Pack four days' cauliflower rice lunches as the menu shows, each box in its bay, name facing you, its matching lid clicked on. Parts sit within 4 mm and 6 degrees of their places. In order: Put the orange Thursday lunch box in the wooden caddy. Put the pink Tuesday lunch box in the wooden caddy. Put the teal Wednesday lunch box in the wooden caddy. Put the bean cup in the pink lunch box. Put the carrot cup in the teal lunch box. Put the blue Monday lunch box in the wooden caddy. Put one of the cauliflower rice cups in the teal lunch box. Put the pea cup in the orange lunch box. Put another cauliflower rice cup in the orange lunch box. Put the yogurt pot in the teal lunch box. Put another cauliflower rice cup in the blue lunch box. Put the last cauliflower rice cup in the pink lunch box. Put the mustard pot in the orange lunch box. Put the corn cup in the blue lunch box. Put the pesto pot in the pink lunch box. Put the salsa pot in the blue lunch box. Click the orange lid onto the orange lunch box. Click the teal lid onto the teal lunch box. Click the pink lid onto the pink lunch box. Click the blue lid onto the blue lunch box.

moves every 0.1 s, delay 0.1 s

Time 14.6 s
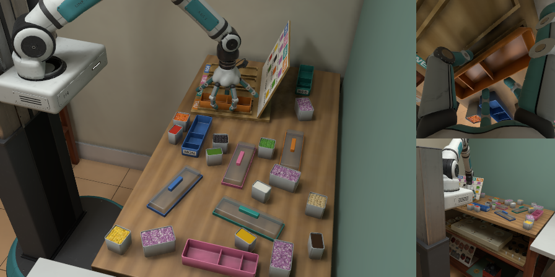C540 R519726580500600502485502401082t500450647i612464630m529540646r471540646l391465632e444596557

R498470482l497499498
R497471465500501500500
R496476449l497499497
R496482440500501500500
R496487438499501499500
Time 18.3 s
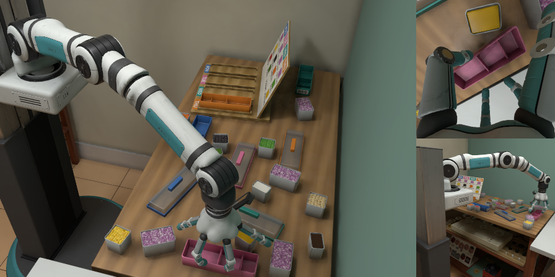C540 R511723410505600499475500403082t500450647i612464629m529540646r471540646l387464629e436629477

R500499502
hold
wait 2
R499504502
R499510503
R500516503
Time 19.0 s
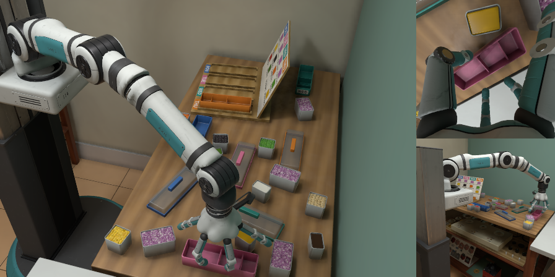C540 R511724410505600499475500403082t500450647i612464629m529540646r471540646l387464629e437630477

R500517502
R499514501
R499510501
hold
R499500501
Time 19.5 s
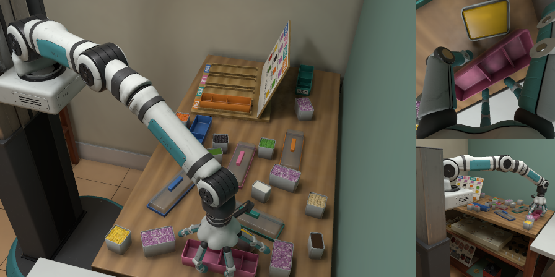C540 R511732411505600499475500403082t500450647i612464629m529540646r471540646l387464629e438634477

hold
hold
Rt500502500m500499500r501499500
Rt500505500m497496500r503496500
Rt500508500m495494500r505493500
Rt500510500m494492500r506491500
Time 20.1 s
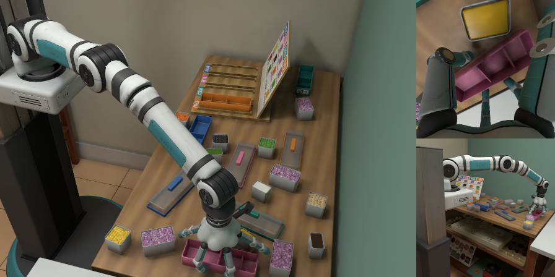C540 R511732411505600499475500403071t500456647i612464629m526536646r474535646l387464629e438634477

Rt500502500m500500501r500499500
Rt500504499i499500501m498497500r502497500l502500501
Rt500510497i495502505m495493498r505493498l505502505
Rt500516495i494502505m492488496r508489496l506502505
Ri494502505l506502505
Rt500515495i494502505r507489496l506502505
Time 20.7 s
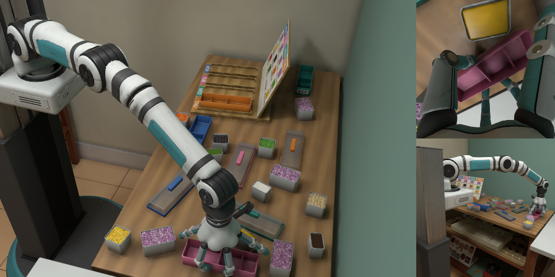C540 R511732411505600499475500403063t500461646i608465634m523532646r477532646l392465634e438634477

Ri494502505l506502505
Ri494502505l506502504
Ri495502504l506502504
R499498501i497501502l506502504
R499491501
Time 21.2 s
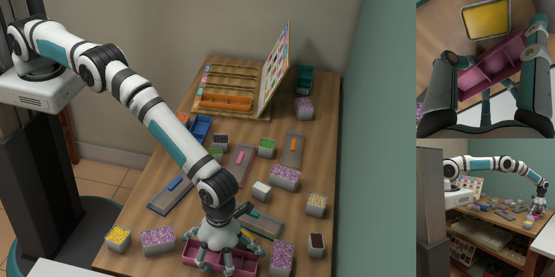C540 R511732411505600499475500403062t500462646i602467639m523532646r478533646l397467637e437634477

R499483501500499500500
R500469500499496501500
R500460501498494502500
R499460504498491501500m494489496r505488496l507502504
R497468508499490501500
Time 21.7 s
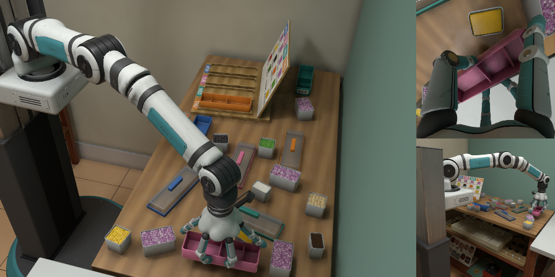C540 R511718411504600497481498402062t500462646i601468639m523533646r477533646l396467637e437624479

R497478508499492501500
R498487506499495501500
R498494504
hold
hold
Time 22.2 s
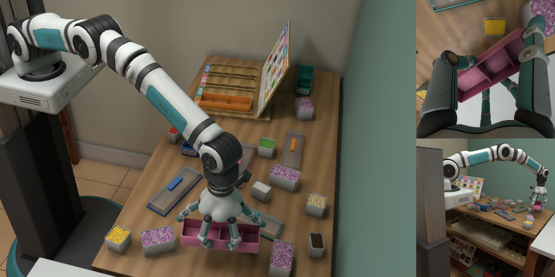C540 R511711413503600496492496400062t500462646i601468639m523533646r477532646l397467637e436617481

hold
B500502500
B502510500
B504520500
B505531500
B507541500
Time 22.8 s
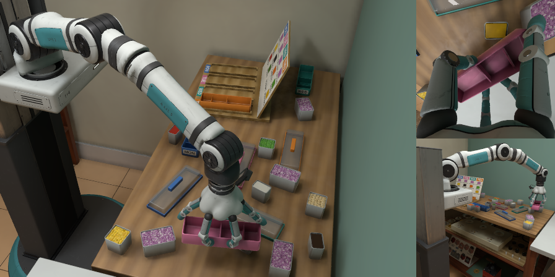C540 R513711418503600497492497400062t500462646i601468639m523533646r477532646l397467637e439617488

B508549500
Rm495489497r504487497 B510556500
B510561500
B511564500
B511566501
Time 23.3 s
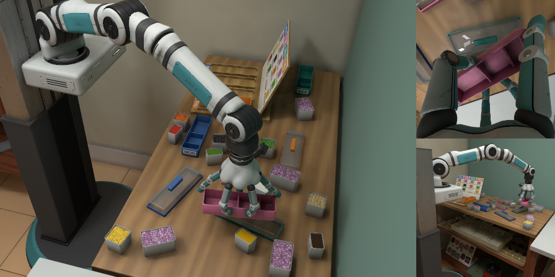C540 R527711445503600496492497400062t500462646i601468639m523533646r477532646l397467637e453617516

B511566501
B511564500
B511561500
B510556500
B508549500
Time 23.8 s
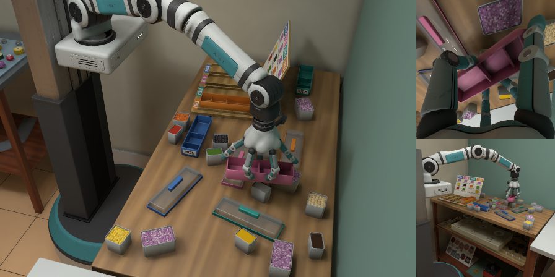C540 R543710477503600496492496400062t500462646i601468639m523533646r477532646l397467637e469617546

B506540500
B505531500
B504521500
B502511500
hold
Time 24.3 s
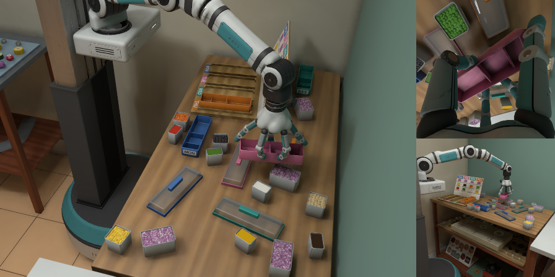C540 R551710493503600496492496400062t500462646i601468639m523533646r477532646l397467637e476617560

hold
hold
hold
hold
hold
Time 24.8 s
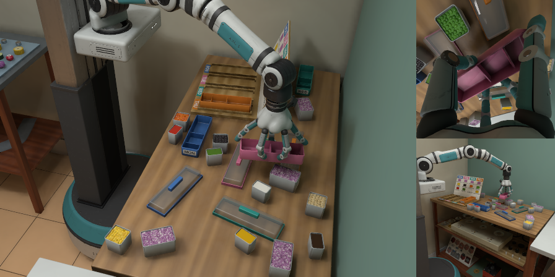C540 R551711493503600496492497400062t500462646i601468639m523533646r477532646l397467637e476617560

hold
hold
R498498505500497500500
R496497511500493500500
R493495519500486500500
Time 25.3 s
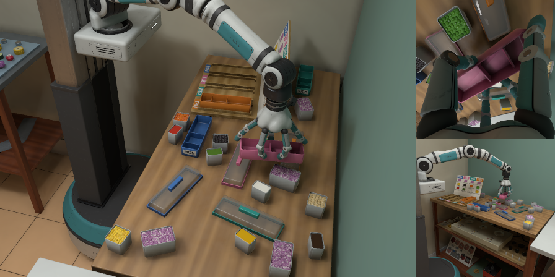C540 R550710495503600497497497400062t500462646i601468639m523533646r477532646l397467637e476615561

R490495527499480500500
R488495534499475500500
R487495539500472500500m495488496r503486496
R485495540500471500500
R485496540500471500500
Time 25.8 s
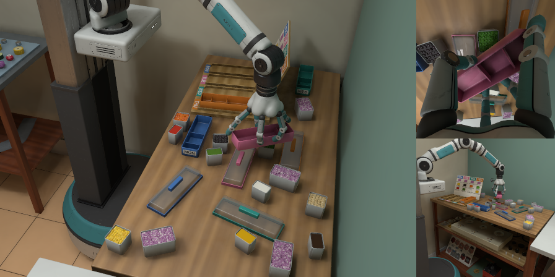C540 R544708513505600497542495410062t500462646i601468639m523532646r477532646l397467637e471596570

R485496540500471500500
R485495539500471500500
R485493540500471500500
R486491540499472500500
R488492541499472500500
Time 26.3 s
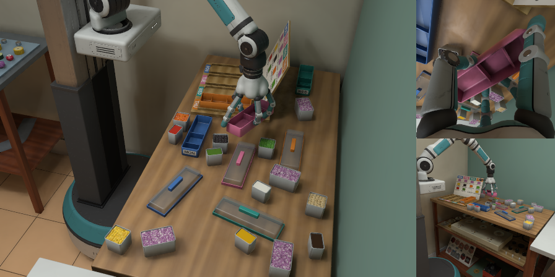C540 R537706534506600499583494445062t500462646i601468639m523532646r477532646l397467637e465582581

R490494543500472500500
R492497544501472500500
R492500543500472500500
R493503543500473500500
R494504544500473500500
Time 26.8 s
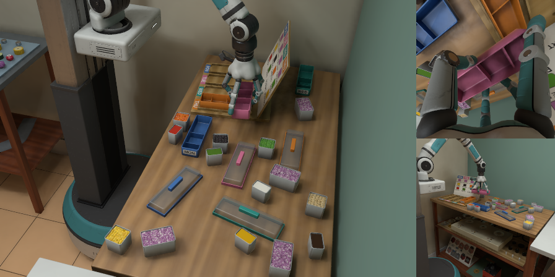C540 R532705558507600501600493495062t500462646i601468639m523532646r477532646l397467637e460575592

R494505544501473500500
R494506544501473500500
R495507543500472500500
R495507543500472500500
R495508543501473500500
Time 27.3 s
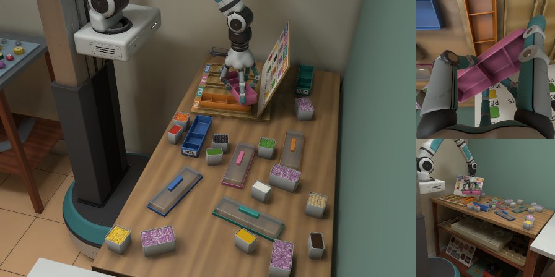C540 R530709582505600504589494545062t500462646i601468639m523532646r477532646l397467637e460572601

R495508543501473500500
R494509543500473500500
R495509543500473500500
R495509543501473500500m496488496
R495510542501473500500
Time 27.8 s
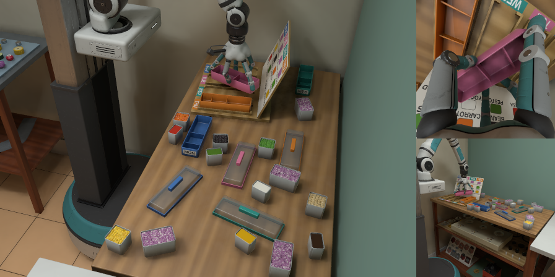C540 R528715606502600506555494583062t500462646i601468639m523532646r477532646l397467637e463573610

R495511539501475500500
R495510535501478500500
R496508528501482499500
R497508521500487499500
R498507513500492500500
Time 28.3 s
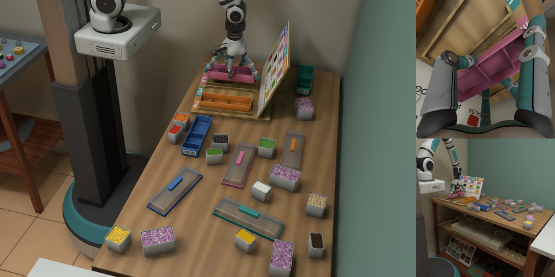C540 R526721624500600507520493598062t500461646i601468639m523532646r477532646l397467637e467575618

R498505507501495500500
R498502503
hold
R499499499500500500500
hold
hold
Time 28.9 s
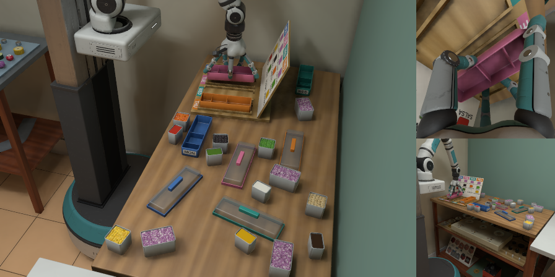C540 R526722626499600507515493599062t500461646i601468639m523532646r477532646l397467637e468576619

hold
hold
hold
hold
R499499498
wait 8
R498499500
R497501501
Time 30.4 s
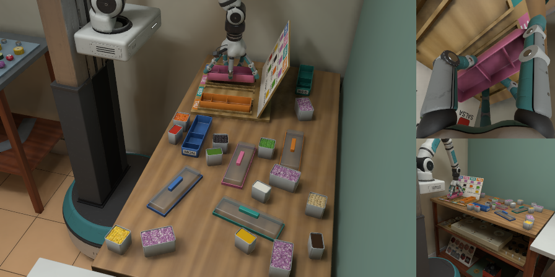C540 R526722626499600507515493599062t500461646i601468639m523532646r477532646l397467637e468576618

R496503501
R497504500500499500500
R498504499
R497503498
R495502497
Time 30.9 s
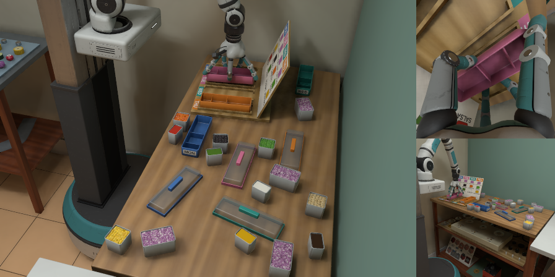C540 R525724626499600507514493599062t500461646i602468639m523532646r477532646l397467637e469577619

R495503498499500500500
R497504500497500500500
R499505501497500501500
R500506501497500501500m497488497
R501507501497500501500
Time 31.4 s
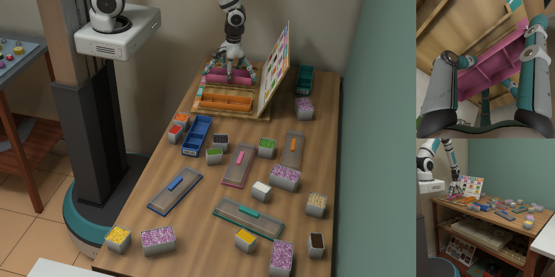C540 R524726626496600502515498599062t500462646i602468638m523532646r476532646l397467637e471578620

R501508501498500501500
R498499499501500499500m493490496r507490496
hold
hold
hold
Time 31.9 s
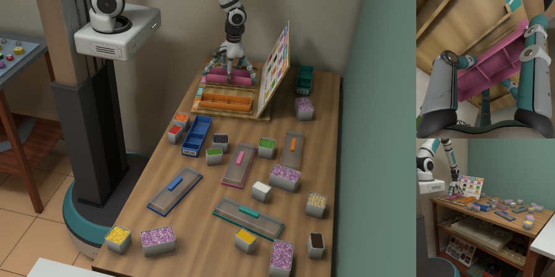C540 R524726626496600501515500599062t500461646i602468638m522532646r477532646l397467637e471578621

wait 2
R498494499501500499500
R498489499
R499490500503500498500m495489496r506489496
R501495500504500496500
R501498499504500496500
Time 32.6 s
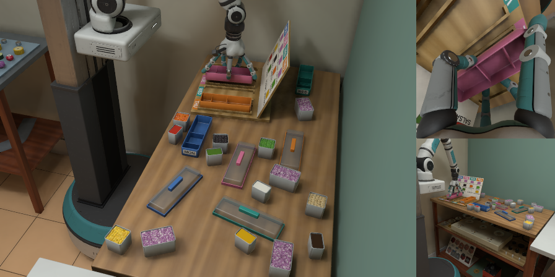C540 R524723626498600504515496599062t500461646i602468639m522532646r477532646l397467637e468576619

R500499499503500498500
R500499499502500499500
hold
hold
hold
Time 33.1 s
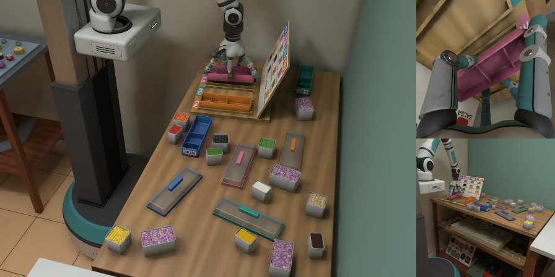C540 R525723626501600508514492599062t500461646i602468639m522532646r477532646l397467637e468576618

hold
R500499500
R502501500499500501500r505488496
R503502500498500501500
R501503500
R499504499m496488496
R497503497
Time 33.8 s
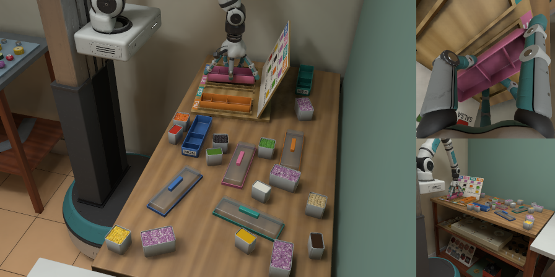C540 R526725626500600506514494599062t500461646i602468639m522532646r477532646l397467637e470577619

R495501496
R496501498499500500500
R498502500497500501500
R499504501496500502500
R500504501497500502500
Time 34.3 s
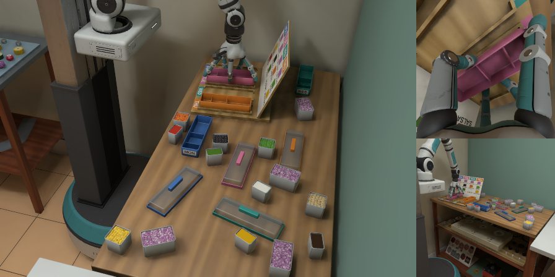C540 R526726626498600502515498599062t500461646i602467639m523532646r477532646l397467637e471578620

R500504501497500502500
R500504501498500502500
hold
R500500500
hold
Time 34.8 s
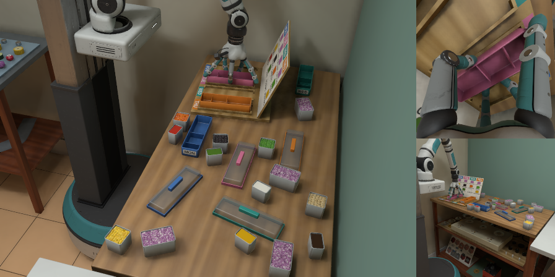C540 R526728626495600500515501599062t500461646i602467639m523532646r477532646l397467637e473580621

hold
R499500499t500513496i501499500m497490497r504490497l505501503
Rt500505499i499500500m499496499r502496499l502501502
Rt500499500i499500500m500501500r499500500l499500500
R499500499500500500500i499500501r499500500l501500500
Rt500499500i505498496m500501500r499501500l500499500
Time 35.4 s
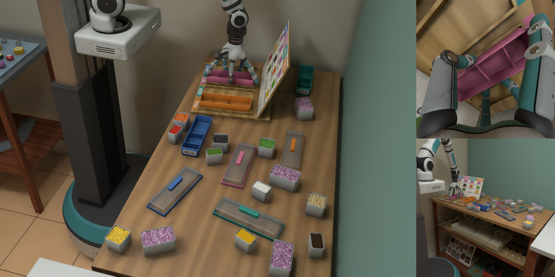C540 R526728626495600499515501599065t500459647i603467638m523533646r477533646l396467637e473580621

Ri499500501m501500500
Rt500498500m502501500r498502500l501500501
Rt500494500i501500500m505505500r496505500l499500499
Rt500492500i502499498m507508500r494507500l497499497
R499499500i507498494m504506500r496505500l495498496
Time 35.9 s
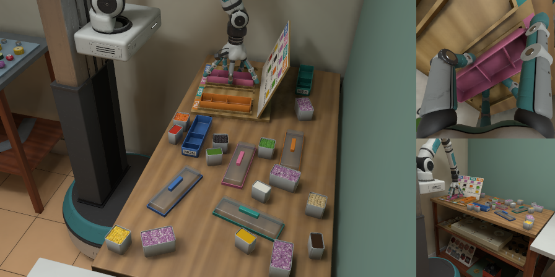C540 R526728626495600499515501599076t500454647i604467637m527537646r473537646l395467636e473581621

Ri509497492l493497494
hold
Rm500500501
Rl498499498
hold
R499494499
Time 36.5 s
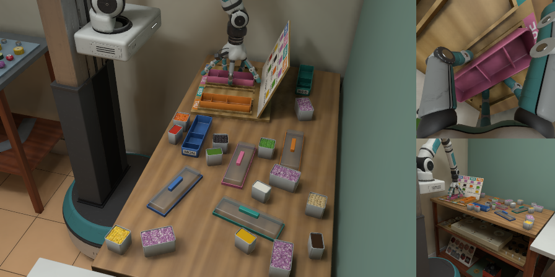C540 R526728626495600499515501599083t500451647i612464630m529540647r471540646l388464630e473580621

R499486499
R500474499500497500500
R502463499500494500500
R507455498500487500500
R511452497500481499500
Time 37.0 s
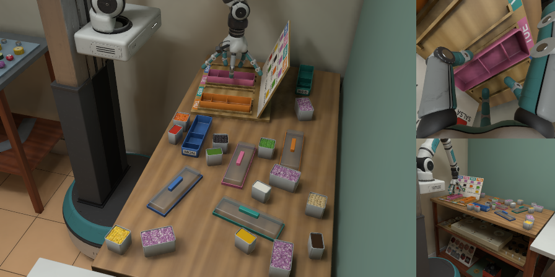C540 R527716626495600499508501600083t500451647i612464629m529540647r471540646l388463629e464573621

R514452496499478499500
R514454496499476500500
R516456497500475500500
R518457497500475500500
R521457496500476499500
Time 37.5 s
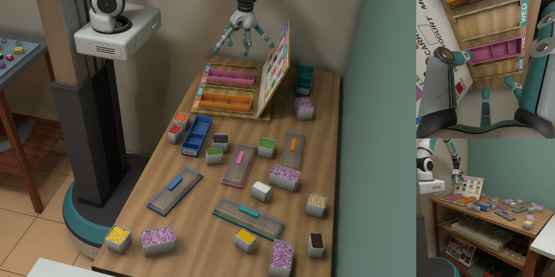C540 R536691624497600497465502594083t500451647i612464629m529540647r471540646l388463629e455567619

R525459496500477499500
R531464494500477499500
R538470492500478499500
R544477490500480499500
R548483489500480499500
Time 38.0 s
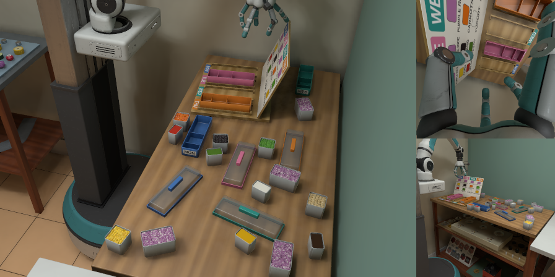C540 R553672621500600496429503570083t500451647i612464629m529540647r471540646l388463629e461571618

R550489488500481499500
R551494488500482498500
R551501490500483498500
R550507492500483499500
R547518497500485499500
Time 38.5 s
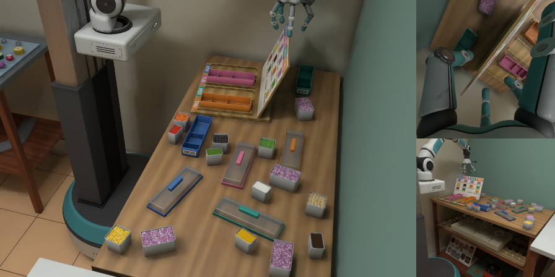C540 R582669616502600497409503541083t500451647i612464629m529540647r471540646l388463629e482590617

R543528502501487498500
R534539509501490498500
R524549514500493498500
R514555519
R507557521500499498500
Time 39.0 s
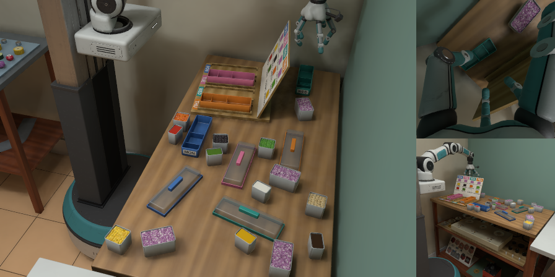C540 R601690620503600498403504523083t500450647i612464629m529540647r471540646l388463629e497617619

R502554520
R499549519501501499500
R498540515501502499500
R497532511
R497522507500501499500
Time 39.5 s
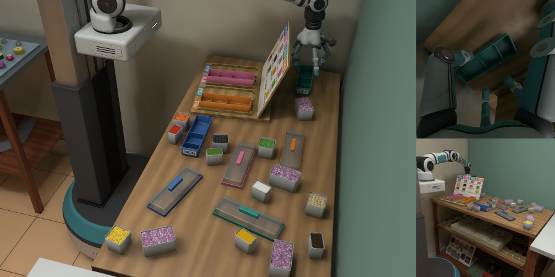C540 R602716630505600499403505524083t500451647i612464629m529540647r471540646l388463629e500629623

R497514504
R497507502
hold
hold
hold
